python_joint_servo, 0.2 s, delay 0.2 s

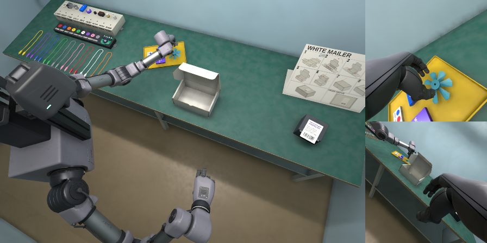R joints 26 47 116 94 -85 -29, 492 -282 252, 13 28 -95, 39 87 31, 51, tips 16 14 124, 23 79 125, 5 80 125, -11 40 66, -27 38 59. L joints 33 31 64 -3 -76 53, 562 632 64, 1 1 -100, -41 -91 -2, 45, tips 15 -17 124, 23 -77 125, 5 -77 126, -11 -41 66, -27 -38 60. Torso joints 470. Base. Camera 482 -362 1109, 1 39 -92, 96 -25 -10
right.servo_j([0.453, 0.827, 2.033, 1.637, -1.482, -0.504])
right.gripper.move(0.051)
right.move_thumb(0.016, 0.014, 0.124)
right.move_index(0.023, 0.079, 0.125)
right.move_middle(0.005, 0.080, 0.125)
right.move_ring(-0.011, 0.040, 0.066)
right.move_little(-0.027, 0.038, 0.059)
left.servo_j([0.571, 0.550, 1.112, -0.060, -1.328, 0.930])
left.gripper.move(0.045)
left.move_thumb(0.015, -0.017, 0.124)
left.move_index(0.023, -0.077, 0.125)
left.move_middle(0.005, -0.077, 0.126)
left.move_ring(-0.011, -0.041, 0.066)
left.move_little(-0.027, -0.038, 0.060)
torso.move(0.470)
base.move(0.000, 0.000, 0.000)

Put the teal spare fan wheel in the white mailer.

right.servo_j([0.452, 0.827, 2.033, 1.638, -1.481, -0.504])
right.move_thumb(0.016, 0.014, 0.125)
right.move_index(0.024, 0.079, 0.125)
left.servo_j([0.581, 0.517, 0.985, -0.088, -1.219, 0.948])
left.move_middle(0.005, -0.076, 0.125)
left.move_ring(-0.011, -0.041, 0.067)
